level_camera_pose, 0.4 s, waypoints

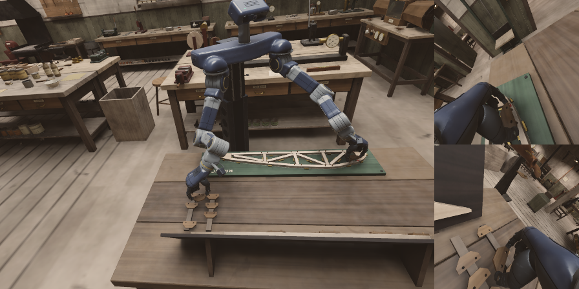R -153 725 659, 0 100 -1, -95 0 -33, 33, tips 15 13 124, 15 78 125, 7 43 66, -10 40 59, -21 40 54. L 576 745 847, 0 100 1, -98 0 -20, 34, tips 15 -13 125, 15 -79 125, 6 -45 63, -10 -43 56, -22 -42 51. Base. Camera 807, -6 58 81, 99 10 0
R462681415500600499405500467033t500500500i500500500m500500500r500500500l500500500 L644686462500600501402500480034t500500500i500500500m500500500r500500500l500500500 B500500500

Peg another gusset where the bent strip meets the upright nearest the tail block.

R482681429500600500440500420018t501516498i501485498m500500497r500501497l500501498 L644686462500600501402500480018t501484498i502515498
